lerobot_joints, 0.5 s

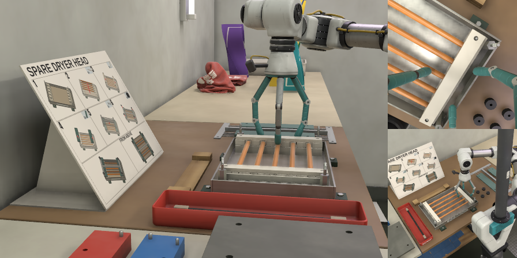R joints 99 43 -82 114 -85 96 -21, 450 -95 42, 1 3 -100, 3 -100 -3, 88, tips 0 -51 200, 43 25 199, -43 25 199. Torso joints 253. Camera 368 1149 325, 22 -95 -21, -97 -23 0
{"j1.pos": 99.1, "j2.pos": 43.3, "j3.pos": -81.9, "j4.pos": 113.5, "j5.pos": -85.1, "j6.pos": 96.5, "j7.pos": -21.2, "grip.pos": 50, "thumb_x.pos": 0.0, "thumb_y.pos": -50.8, "thumb_z.pos": 199.7, "index_x.pos": 43.3, "index_y.pos": 25.1, "index_z.pos": 199.4, "middle_x.pos": -43.0, "middle_y.pos": 25.2, "middle_z.pos": 199.4, "t1.pos": 253.0}

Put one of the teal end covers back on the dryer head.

{"j1.pos": 101.5, "j2.pos": 44.4, "j3.pos": -80.0, "j4.pos": 112.8, "j5.pos": -82.1, "j6.pos": 99.1, "j7.pos": -22.5, "grip.pos": 51, "thumb_x.pos": 0.0, "thumb_y.pos": -51.2, "thumb_z.pos": 199.7, "index_x.pos": 44.5, "index_y.pos": 25.5, "index_z.pos": 199.3, "middle_x.pos": -44.0, "middle_y.pos": 25.8, "middle_z.pos": 199.3, "t1.pos": 253.1}
